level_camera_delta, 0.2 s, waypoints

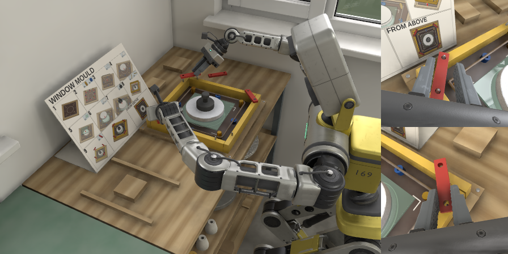R 7 894 1431, -71 67 -23, -31 0 95, 19. L -138 889 1166, -28 52 81, 95 0 32, 29. Base. Camera 1773, -1 64 77, 100 2 0

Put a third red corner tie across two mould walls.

R500505501500501500481 L500500500500500500500 B500500500
